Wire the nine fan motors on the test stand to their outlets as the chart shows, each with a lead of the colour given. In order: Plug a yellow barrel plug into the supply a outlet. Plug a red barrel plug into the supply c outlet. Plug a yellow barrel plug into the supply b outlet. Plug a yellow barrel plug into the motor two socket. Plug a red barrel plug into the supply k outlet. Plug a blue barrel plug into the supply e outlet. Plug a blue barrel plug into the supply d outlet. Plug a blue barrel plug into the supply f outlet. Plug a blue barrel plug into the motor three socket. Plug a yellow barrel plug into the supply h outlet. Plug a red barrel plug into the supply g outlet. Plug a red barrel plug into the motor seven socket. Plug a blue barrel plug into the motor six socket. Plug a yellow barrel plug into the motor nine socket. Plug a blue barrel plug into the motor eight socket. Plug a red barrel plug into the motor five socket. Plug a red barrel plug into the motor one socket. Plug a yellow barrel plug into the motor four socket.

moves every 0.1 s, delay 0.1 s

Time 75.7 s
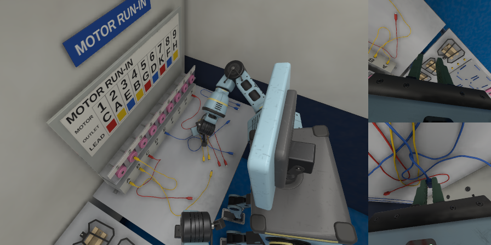C556 R516761412480586547408501460012e564672441 L502694266490599500497500400030e514657191

R448497452500469501500
R447498453499469500500
R445500458499471500500
R442504472500477501500
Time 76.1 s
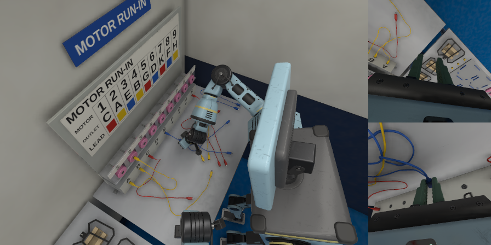C556 R494760392462586533435501424012e546668429 L502694266490599500497500400030e515656191

R441506486500484501500
R450508499499492500500
R464509506
R481505506
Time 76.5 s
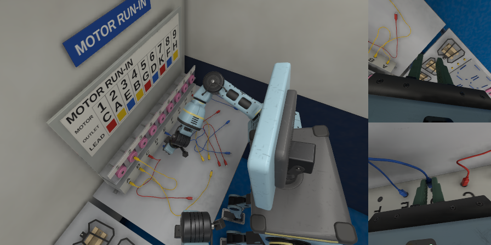C556 R471763387456586525452501412012e536668419 L502694266490599500497500400030e515656191

hold
hold
R501500502
hold
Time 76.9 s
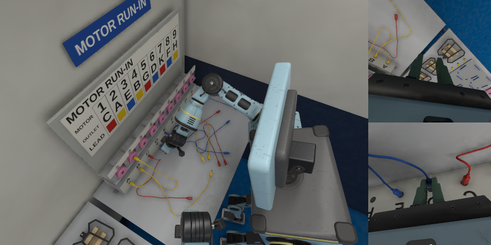C556 R468764388456586525452500412012e534670418 L502694266490599500497500400030e515656191

hold
hold
R498501502501500501500
R497501504
R496502504500501501500
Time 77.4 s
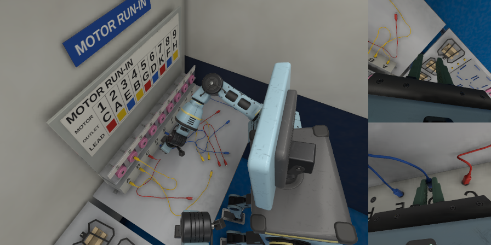C556 R468764389456586525452501412012e534670418 L502694266490599500497500400030e515656191

R495501504500501501500
R495500503
R495500503
R495500503
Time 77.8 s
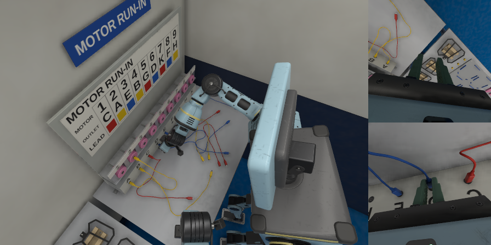C556 R466765390455585526451500413012e534670418 L502694266490599500497500400030e515656191

R494500504
R493500504
R492500505
R490500506
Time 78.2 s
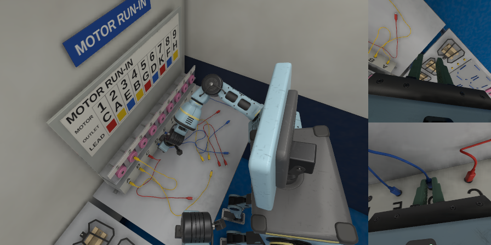C556 R465765391456586525451500413012e534670417 L502694266489599500497500400030e515656191

R489500507
R489500506
R488500507
R486500508
